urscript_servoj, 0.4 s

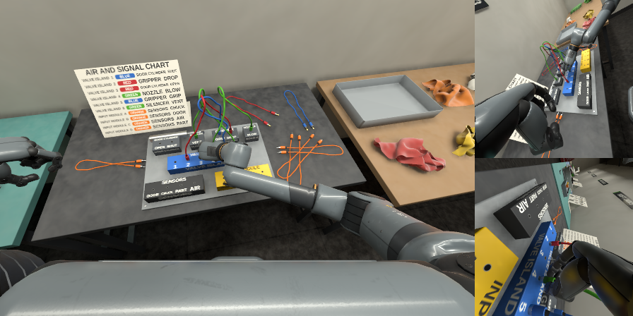R joints 31 22 -67 91 8 -35 -14, 545 103 92, 62 0 -78, 6 100 5, 10, tips 17 29 124, 24 55 125, 6 58 125, -14 66 121. L joints 96 145 -109 128 124 -55 -53, 336 472 308, 0 1 -100, -76 65 1, 10, tips 18 -28 108, 26 -65 109, 6 -44 75, -13 -40 67. Torso joints 773. Base. Head 0 57. Camera 120 1 715, 54 0 -84, 0 -100 0
servoj([0.5456, 0.3883, -1.1734, 1.5929, 0.1414, -0.6033, -0.2388]) # right
rq_move(228) # right
set_thumb([0.017, 0.029, 0.124]) # right
set_index([0.024, 0.055, 0.125]) # right
set_middle([0.006, 0.058, 0.125]) # right
set_ring([-0.014, 0.066, 0.121]) # right
servoj([1.6672, 2.5277, -1.9088, 2.2309, 2.1646, -0.9536, -0.9306]) # left
rq_move(229) # left
set_thumb([0.018, -0.028, 0.108]) # left
set_index([0.026, -0.065, 0.109]) # left
set_middle([0.006, -0.044, 0.075]) # left
set_ring([-0.013, -0.040, 0.067]) # left
set_torso([0.773])
set_base([0.000, 0.000, 0.0000])
set_head([-0.0006, 0.9994])

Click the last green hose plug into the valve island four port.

servoj([0.5457, 0.3878, -1.1733, 1.5915, 0.1411, -0.6033, -0.2389]) # right
rq_move(255) # right
set_thumb([0.020, 0.060, 0.113]) # right
set_index([0.023, 0.041, 0.118]) # right
set_middle([0.006, 0.047, 0.120]) # right
set_ring([-0.013, 0.051, 0.121]) # right
servoj([1.6675, 2.5271, -1.9095, 2.2298, 2.1650, -0.9535, -0.9314]) # left
rq_move(228) # left
set_middle([0.006, -0.044, 0.074]) # left
set_base([0.000, 0.000, -0.0003])
